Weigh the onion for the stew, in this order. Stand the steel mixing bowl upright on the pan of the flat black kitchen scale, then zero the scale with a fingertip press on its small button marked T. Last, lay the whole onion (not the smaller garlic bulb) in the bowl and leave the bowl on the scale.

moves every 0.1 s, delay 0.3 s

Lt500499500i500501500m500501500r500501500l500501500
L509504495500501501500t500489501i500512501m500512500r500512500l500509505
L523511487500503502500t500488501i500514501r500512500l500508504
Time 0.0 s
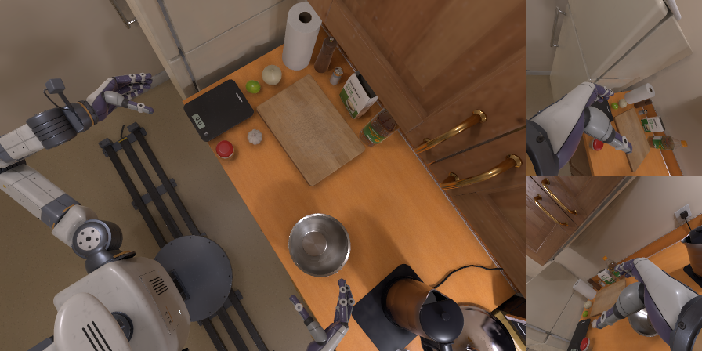C580 R536686220472521594595496530096t515488623i521606624m504606625r487607622l472604602e524735107 L432683338594531511522464410096t515512623i521394624m504394625r487393622l472396602e326708298

L536517480500505503500t500486501i500513500m500512500r500512500
L543520476500506503500t500487500i500512500m500512500r500512500l501511503
L546521474500506503500t500488500i500512500m500512500r500512500l500513502
L546521473500507504500t500488500i500512500m500512500r500512500l500512501
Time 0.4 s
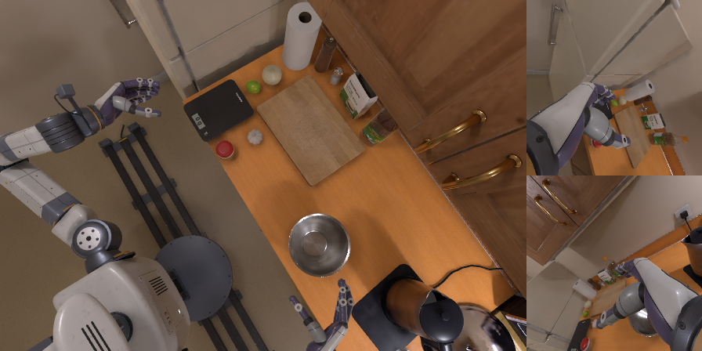C580 R536686220472521594595496530096t515488623i521606624m504606625r487607622l472604602e524735107 L438686335594533508521464409080t515501624i521407625m504405625r487404622l472404607e328707301

L547522473499507504500t500490500i500505500m500510500r500510500l500508499
L547522473499507504500t500497500i500504500m500505500r500505500l500501499
L548522474500507504500t500498500m500504500r500504500l500501500e571518534
L548522473500507504500t500498500i500503500m500501500e569515525
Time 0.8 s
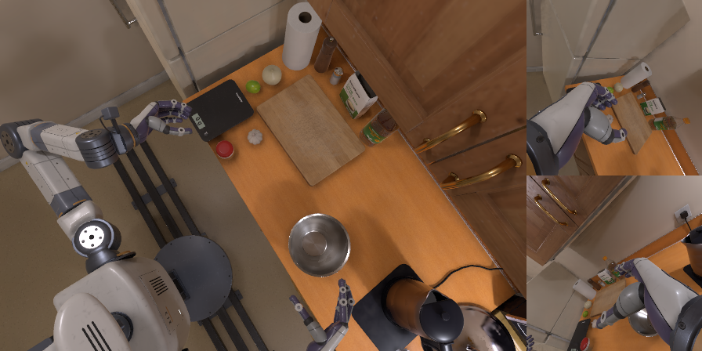C580 R536686220472521594595496530096t515488623i521606624m504606625r487607622l472604602e524735107 L457695323593538500514465407051t515486625i521422625m504419625r488419622l473420610e343708316

L547521473500506503500t500489498i500506499m500503499r500501500e567514517
L546522472500506504500t500496500i500502500m500502500
L546522473500507504500t500502500i500499500m500501500
L547522473500507504500t500505501m500499501
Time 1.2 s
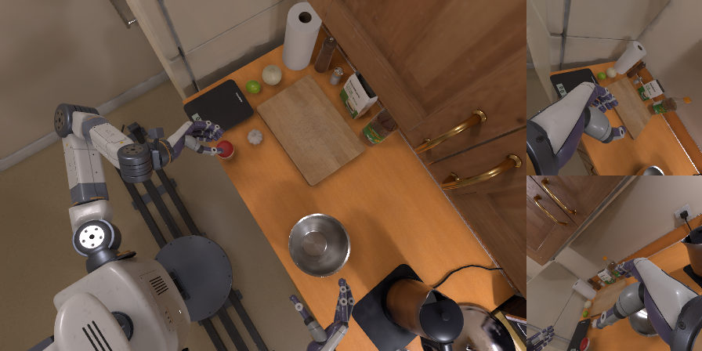C580 R536686220472521594595496530096t515488623i521606624m504606625r487607622l472604602e524735107 L477704312590543490507465407043t515482624i521425625m504424625r488424622l473422609e372715330

L547522474500506504500m500499500
L547522473500507503500e552510492
L546521473500507503500e548508489
L546521473500507503500e547507486
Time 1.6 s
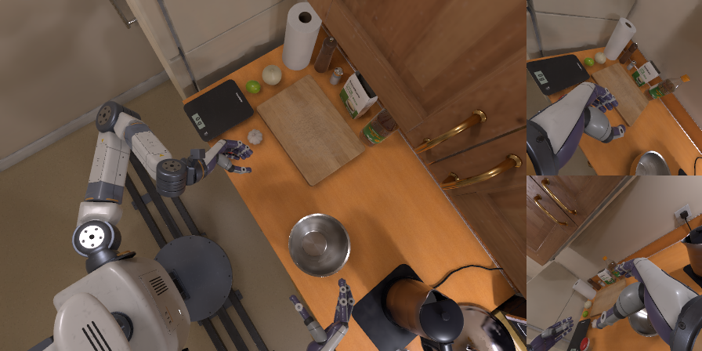C580 R536686220472521594595496530096t515488623i521606624m504606625r487607622l472604602e524735107 L496713301586548482500465406041t515481624i521425625m504425626r488424622l473422609e398721333

L546521473499506504500e544507485
L546522474499506504500e541508483
L547522473500507504500e540507481
L547522473500507503500e538508479
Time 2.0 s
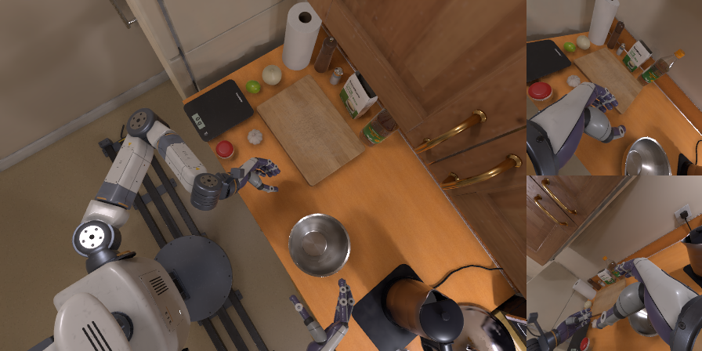C580 R536686220472521594595496530096t515488623i521606624m504606625r487607622l472604602e524735108 L516723289581552474492465407042t515482625i521425625m504425625r488424622l473422609e419725329

L547521474500506503500e537504478
L545521475500506503500
L541519477500506503500
L535516480500505503500
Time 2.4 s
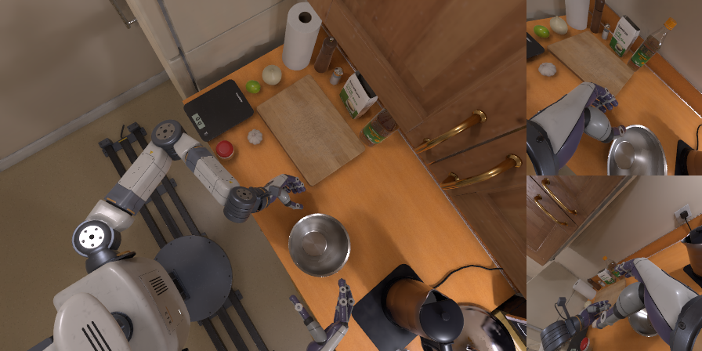C580 R536686220472521594595496530096t515488623i521606624m504606625r487607622l472604602e524735107 L535732278575556466486463408042t515482625i521425625m504425625r488424622l473422609e436728321

L523511487
L510505495
hold
hold
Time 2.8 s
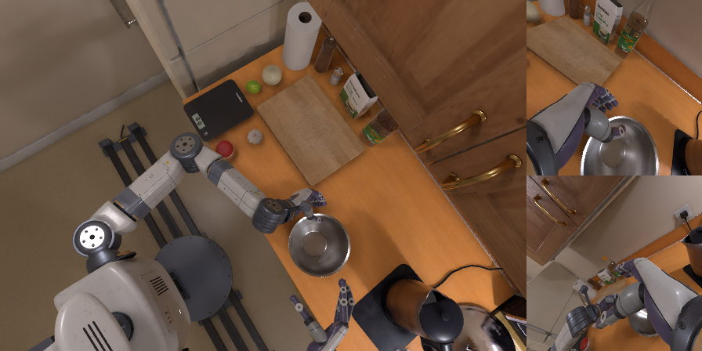C580 R536686220472521594595496530096t515488623i521606624m504606625r487607622l472604602e524735108 L551739268570560460480463409042t515482625i521425625m504425625r488424622l473422609e450729312

hold
L502516497499501500500
L504532493e498515497
L505542492e499517495
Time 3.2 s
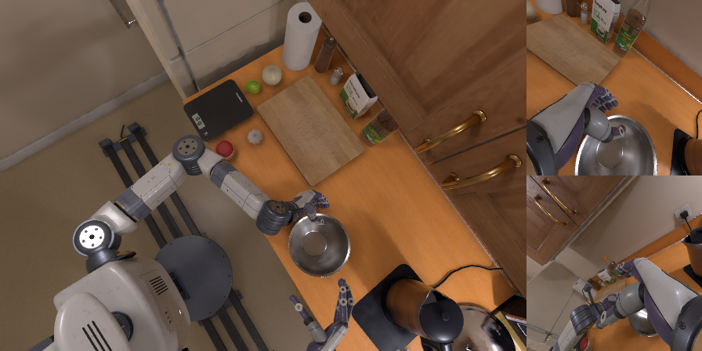C580 R536686220472521594595496530096t515488623i521606624m504606625r487607622l472604602e524735108 L552740268570560460480463409042t515482625i521425625m504425625r488424622l473422609e451730310

L504541492
L503536493
L502526494
L501514497
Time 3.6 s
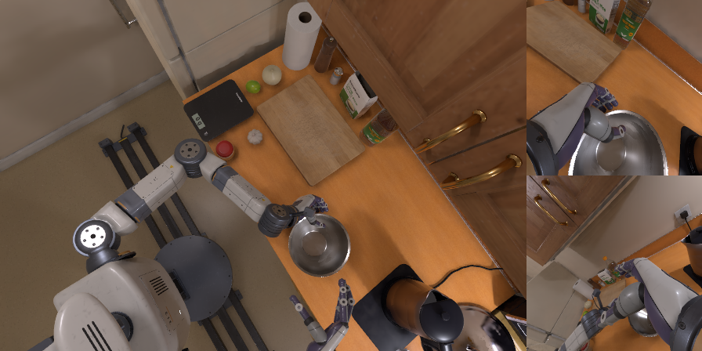C580 R536686220472521594595496530096t515488623i521606624m504606625r487607622l472604602e524735107 L554753265569560459479462410042t515482625i521425625m504425625r488424622l473422609e451735309

L500505499
hold
hold
Lt500494500i500504500m500505500r500505500l500503500
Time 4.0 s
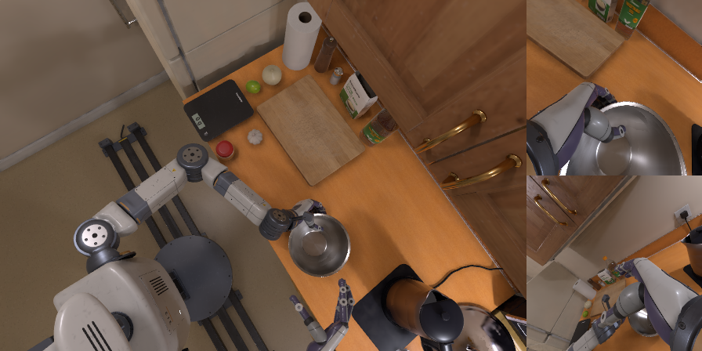C580 R536686220472521594595496530096t515488623i521606624m504606625r487607622l472604602e524735107 L555762263569559459479462410042t515482625i521425625m504425625r488424622l473422609e451741307

hold
Lt500495500i500504500m500505500r500505500l500503500
Lt500495500i500504500m500505500r500505500l500504500
Lt500496500i500504500m500505500r500505500l500504500
Lt500495500i500504500m500505500r500505500l500504500
Lt500495500i500504500m500505500r500505500l500504500
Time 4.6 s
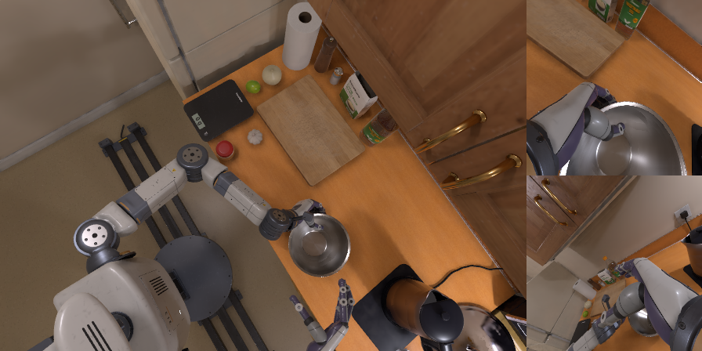C580 R536686220472521594595496530096t515488623i521606624m504606625r487607622l472604602e524735107 L555762263569559459479462410032t515476625i521429625m504430625r488429622l473425609e451741307

Lt500495500i500504500m500505500r500505500l500505500
Lt500496500i500504500m500505500r500505500l500505500
Lt500495500i500504500m500505500r500505500l500505500
Lt499495500i500504500m500505500r500505500l500506500
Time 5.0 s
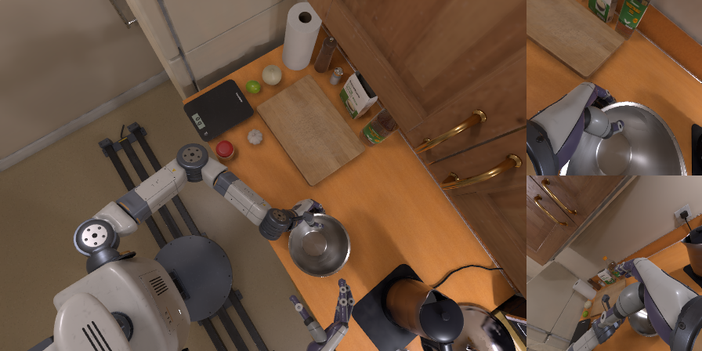C580 R536686220472521594595496530096t515488623i521606624m504606625r487607622l472604602e524735107 L555762263569559459479462410021t515471625i521434625m504436625r488435622l473430610e450741307

Lt499495500i500505500m500500499r500505500l500506500
Lt500495500i500505500m500499500r500505500l500506500
Lt500495500i500505500m500498500r500506500l500506500
Lt500495500i500499500l500506500
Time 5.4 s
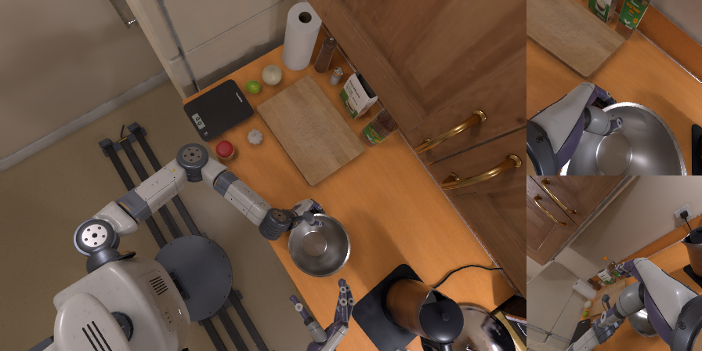C580 R536686220472521594595496530096t515488623i521606624m504606625r487607622l472604602e524735107 L555762263569559459480462410010t515465625i521439625m504441626r488441622l472436610e450741307

Lt501494497i500503498m500502499r500501500l500503500
L500492500t502485493i499508497m500505498r500500499
L500478500t503477489i499514495m500507497
L499465501t503478489r501504498e505481503
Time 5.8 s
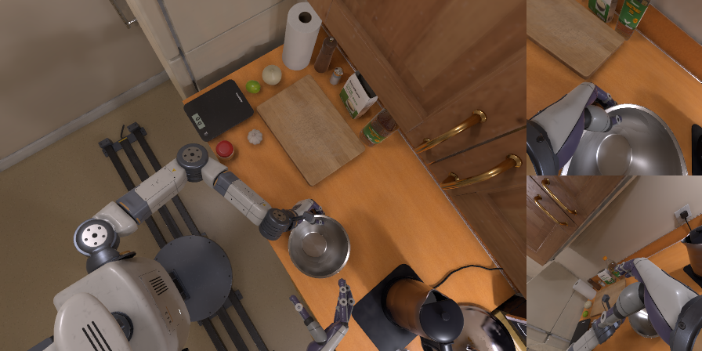C580 R536686220472521594595496530096t515488623i521606624m504606625r487607622l472604602e524735107 L555762263569559459480462410003t515460625i521443626m504440626r487447622l472444610e450741307

L495457503t504477489i500513495m500506498r501509496e504475506
L487456510t505476487m501506497r502510496
L476461517t505476488i499513494
L469470523
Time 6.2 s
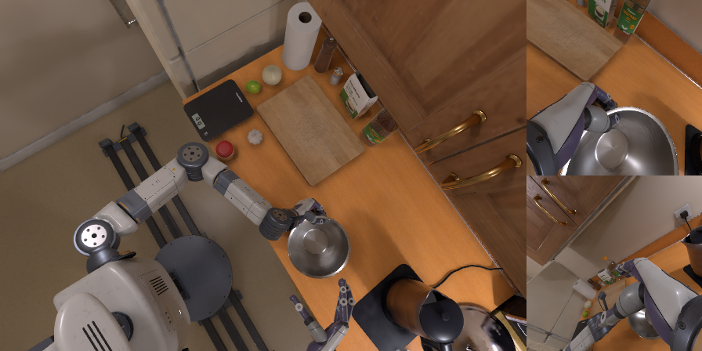C580 R536686220472521594595496530096t515488623i521606624m504606625r487607622l472604602e524735107 L555755263569560459479462410000t514457623i520446625m504443624r487443623l472445610e452737307

L465477526
L465482526e470492523
L469485522e472491520
L478489516
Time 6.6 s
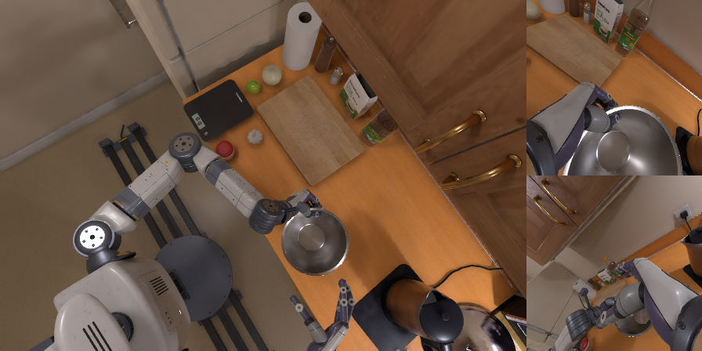C580 R536686220472521594595496530096t515488623i521606624m504606625r487607622l472604602e524735107 L546739269569560460480463409000t515457623i521446624m505443624r488445622l472445610e447730314

L489495508
hold
hold
hold
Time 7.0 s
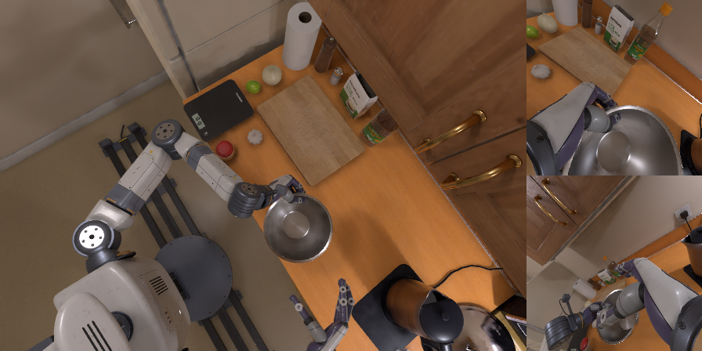C580 R536686220472521594595496530096t515488623i521606624m504606625r487607622l472604602e524735108 L533732278570559460479463409000t515457623i521446624m505443624r488446622l472445610e436727322

L500499500
R499496500e500496500 L500496500e501496499
R500489500e500489500 L500489500e501489499
R500482500e500482500 L500481500e501482500
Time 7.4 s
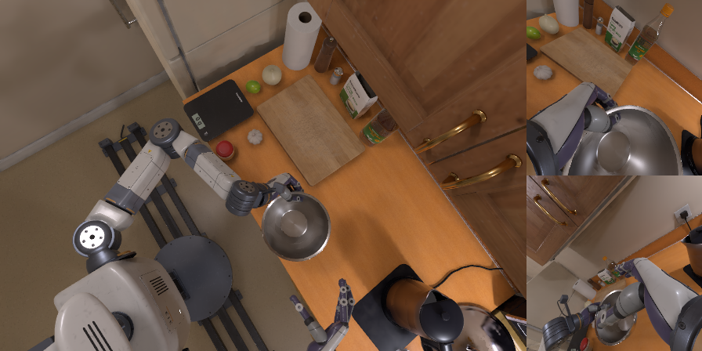C580 R536686220472521594595496530096t515488623i521606624m504606625r487607622l472604602e524735108 L533732279569560460479463410000t515457623i521446624m505443624r488446622l472445610e435727322

R499476500e502478502 L499475500e501478499
R499474500e502477502 L499474500e502477499
R500476500e501477501 L500475500e501477499
R500476500e500477500 L500476500e501476500
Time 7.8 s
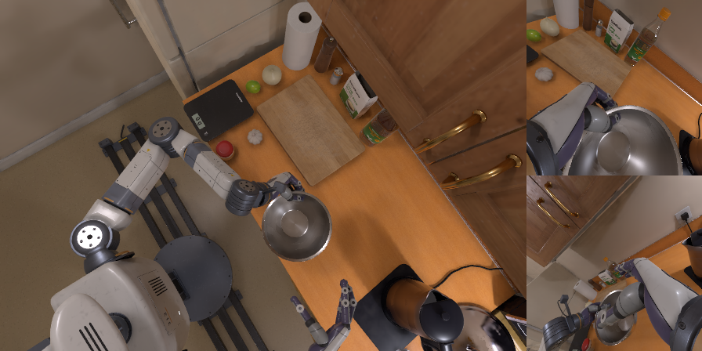C580 R536682220472521594595496530096t515488623i521606624m504606625r487607622l472604602e524731108 L533728279569560460480463410000t515457623i521446624m505443624r488446622l472445610e435723322

R500477500e500477500 L500477500e500477500
R500478500e500478500 L499478500e500478500
R500480500e499479499 L499479500e500479500
R500479500e499479499 L500478500e500478500
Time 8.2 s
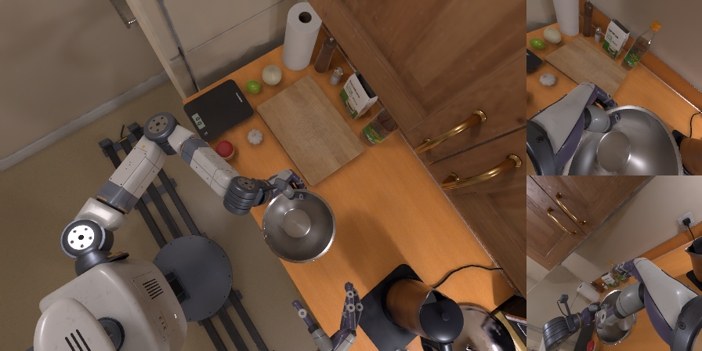C580 R536671220472521594595496530096t515488623i521606624m504606625r487607622l472604602e524721108 L533718279569560460479463410000t515457623i521446624m505443624r488446622l472445610e436714322

R499478499e500478500 L500478500e500477500
R499479499e500479500 L500479500t505477489i499512495m500506497r501508496e500479500
R500485500e498482498 L499485500e499483500
R500492500e497489497 L500492500e499489500
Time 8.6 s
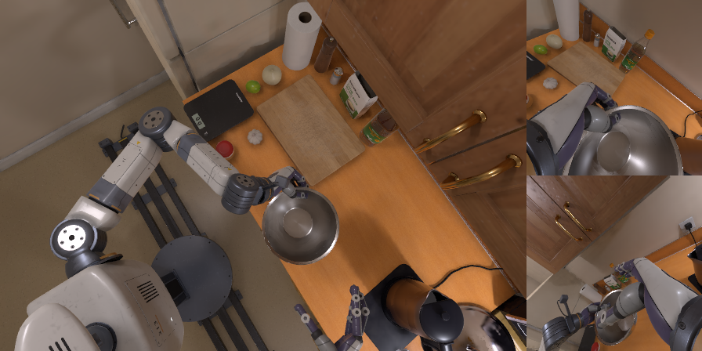C580 R536662220472521594595496530096t515488623i521606624m504606625r487607622l472604602e524712108 L533708279569560460480463410000t515457623i521446624m505443624r488446622l472445610e435704322

R500498500e498496498 L500498500
hold
hold
hold
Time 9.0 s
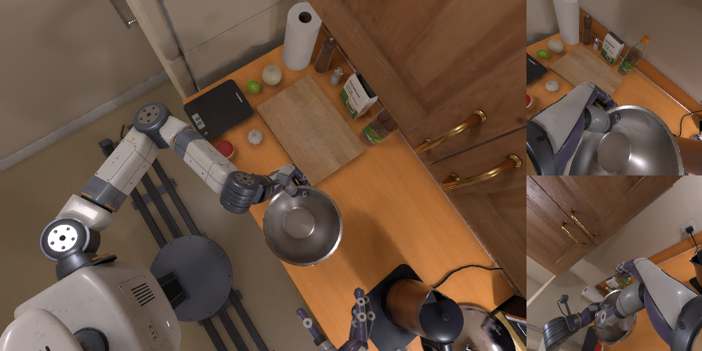C580 R536656220472521594595496530096t515488623i521606624m504606625r487607622l472604602e524705108 L533702279569560460480463410000t515457623i520445624m505444624r488446622l472445610e435697322

hold
L489504512499496500500
L478510526499492500500
L470515537499489500500
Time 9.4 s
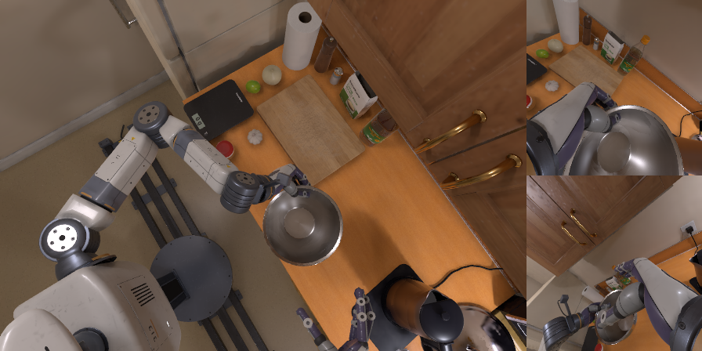C580 R536656220472521594595496530096t515488623i521606624m504606625r487607622l472604602e524705107 L533702279569560460480463410000t515457623i520445624m505444624r488446622l472445610e435697322

L466517541500488500500e460506514
L465518542500488501500e457504513
L466518542500488501500e456503511
L466517541499487500500e455502509
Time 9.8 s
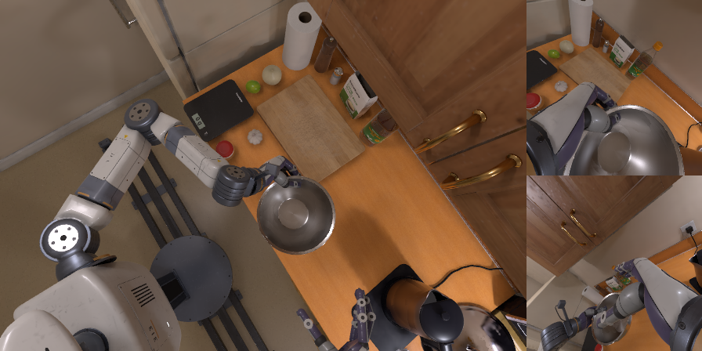C580 R537656219472521594595496530096t515488623i521606624m504606625r487607622l472604602e524705107 L526706288573559466488462408000t515457623i520445624m505444624r488446621l472445610e426700326

L466517541499487500500
L466517541499487500500
L467517541500487500500
L466517542500487500500
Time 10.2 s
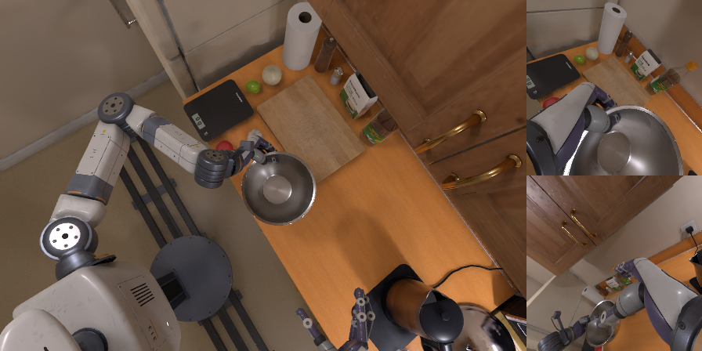C580 R536656220472521594595496530096t515488623i521606624m504606625r487607622l472604602e524705107 L512714306578560480505462407000t515457623i520445624m505444624r488446621l472445610e408701331

L466518542500487501500e461492499
L466518542500487500500e463490497
L467517541499487500500e466491496
L467517541499487500500e468491495
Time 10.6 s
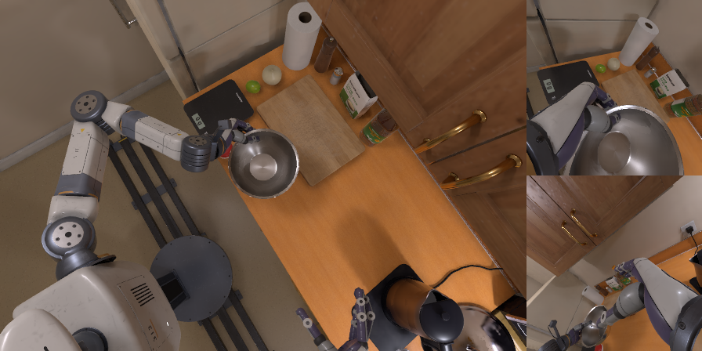C580 R536656220472521594595496530096t515488623i521606624m504606625r487607622l472604602e524705107 L498721324580560495522462410000t515457623i520445624m505444624r488446621l472445610e390701331

L467517541500487500500e471489495
L466518542500486500500t506478489i500512495
L467518541499487500500
L467517542499487500500
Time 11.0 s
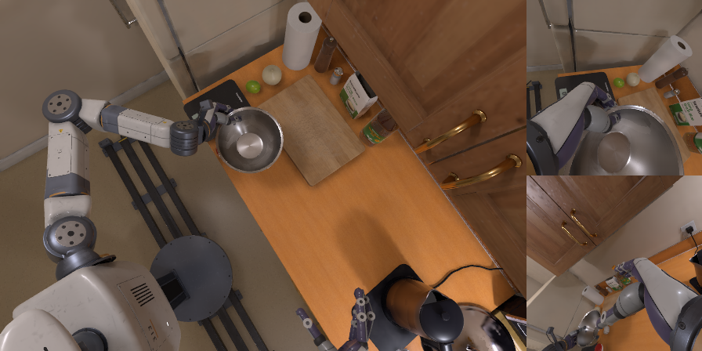C580 R536656220472521594595496530096t515488623i521606624m504606625r487607622l472604602e523705107 L484729342580560509538462416000t515457623i520445624m505444624r488446621l472445610e375698330

L467517542500487500500
L468516540500487500500
L468516539500488500500
L472514535500489500500
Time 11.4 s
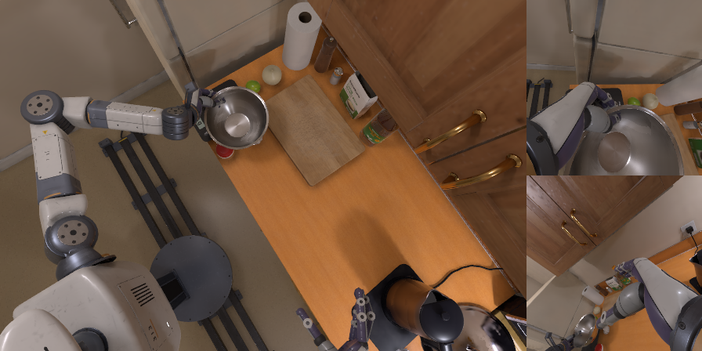C580 R536656220472521594595496530096t515488623i521606624m504606625r487607622l472604602e524705107 L470737360576560524554462425000t515457623i521446624m505444624r488446621l472445610e365694328

L477512528500491500500
L487507516
hold
L500499500
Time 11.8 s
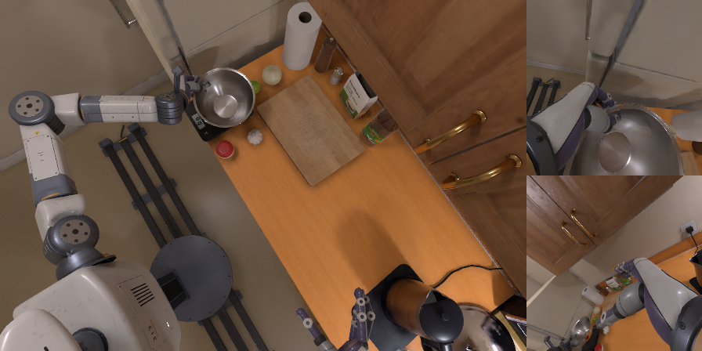C580 R536656220472521594595496530096t515488623i521606624m504606625r487607622l472604602e524705107 L456743377571560537566463435000t515457623i521446624m505444624r488446621l472445610e361691326

hold
hold
hold
L499511500498500497500
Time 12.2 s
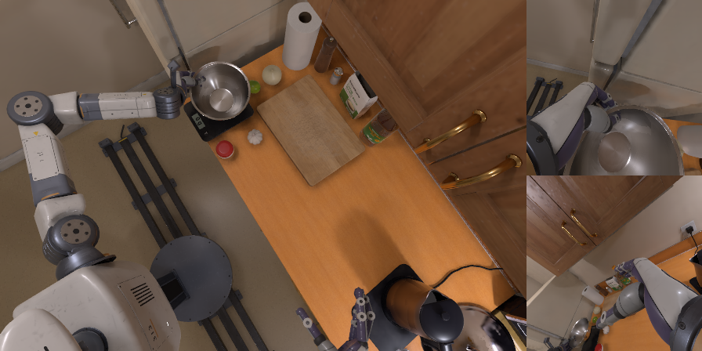C580 R536656220472521594595496530096t515488623i521606624m504606625r487607622l472604602e524705107 L453745381569560540569463437000t515457623i521446624m505444624r488446621l472445610e360691326

L498523500496500496500
L498528500496500496500e499510498
L498525501496500496500e498515497
L498520500497500496500e498513497
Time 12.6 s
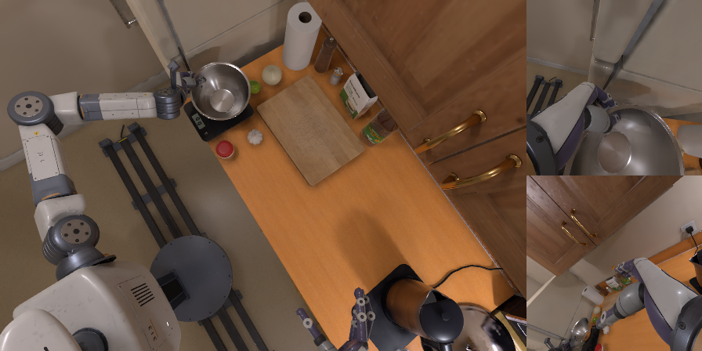C580 R536656220472521594595496530096t515488623i521606624m504606625r487607622l472604602e524705107 L453748381570559539568460438000t515457623i521445624m505444624r488446621l472445610e360691326

L498513501498500497500e497510497
L499506500t506479490m500506497r500508496
hold
L500500499
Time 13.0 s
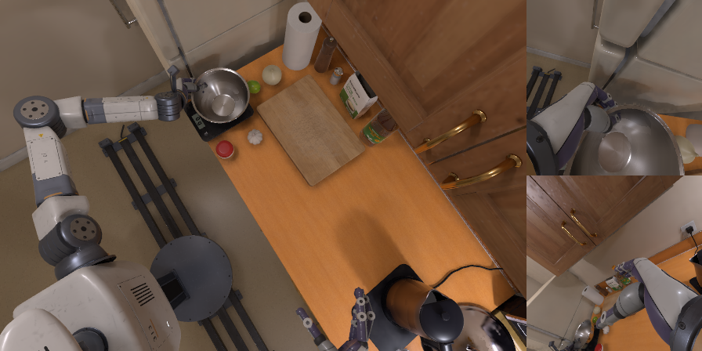C580 R536656220472521594595496530096t515488623i521606624m504606625r487607622l472604602e524705107 L453758381573557537566454440000t515457623i521446624m505444624r488446621l472445610e360696325

hold
hold
L500500500t502489496i500506498m500503499r501503499
Lt499500500i500501500m500500501r500500501
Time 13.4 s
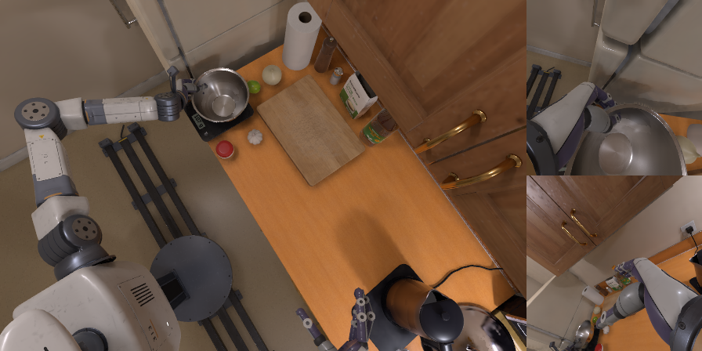C580 R536656220472521594595496530096t515488623i521606624m504606625r487607622l472604602e524705107 L452759381574557536565454440000t516457623i521445624m504444623r487448621l472445610e359698324

Lt500502500i500498500m500498500r500498500l500498500
Lt500504500i500496500m500496500r500496500l500495500
L500501500t500512500i500489500m500488500r499488500l500485500
Lt500525500i500483500m500482501r500478500l500480500
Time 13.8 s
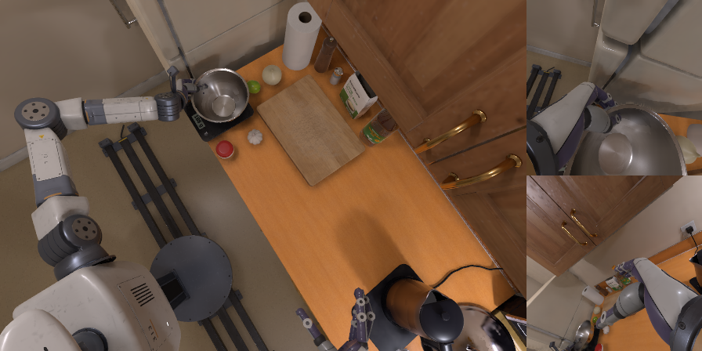C580 R536656220472521594595496530096t515488623i521606624m504606625r487607622l472604602e524705107 L452759381574557536565454440000t515459624i521445625m504444624r487447622l472445610e359698324

Lt500526500i500485501m500486501l501487500
Lt500515500l500491499
Lt500502500r501497500
Lt500496501i500499500
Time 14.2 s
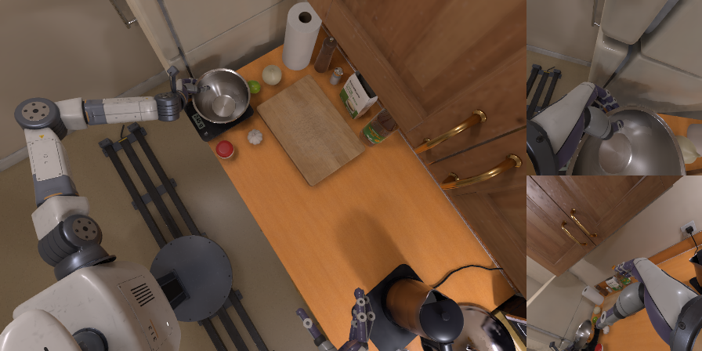C580 R536656220472521594595496530096t515488623i521606624m504606625r487607622l472604602e524705107 L452759381574557536565453440031t515476624i521431625m504429625r486430621l472428610e359698324

L498491501l500499500
L494475502
L489461500502501501500
L485455496505503504500
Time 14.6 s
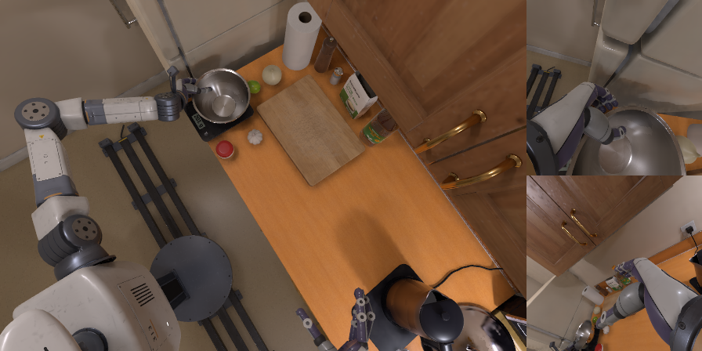C580 R536656220472521594595496530096t515488623i521606624m504606625r487607622l472604602e524705107 L452759381574557536565453440043t515483624i521425626m504425625r487424621l472422609e359698324

L484461490509506507500
L485473484512508509500
L487486480513509511500
L489494479513509511500
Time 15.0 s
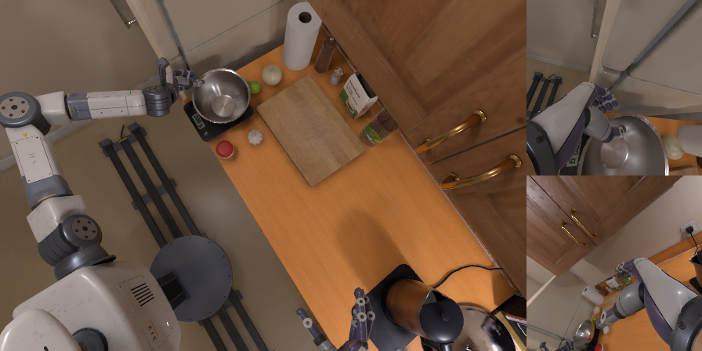C580 R536656220472521594595496530096t515488623i521606624m504606625r487607622l472604602e524705107 L447743381573558537565459436042t515482625i521425626m504425625r487424621l472422609e355687323

L490497480514510510500
L490499479514510511500e494491495
L491500478514509511500
L493501478514509510500
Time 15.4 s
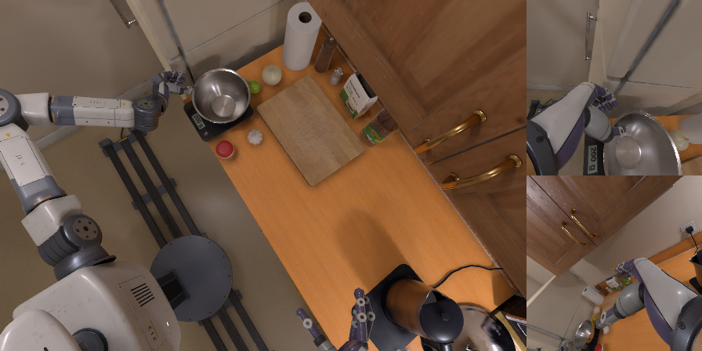C580 R536656220472521594595496530096t515488623i521606624m504606625r487607622l472604602e524705107 L442738372568562539561482423042t515482625i521425626m504425625r487424621l472422609e350676320

L494504477514510511500
L497504477514510511500
L498506476513509511500
L499508475513509511500
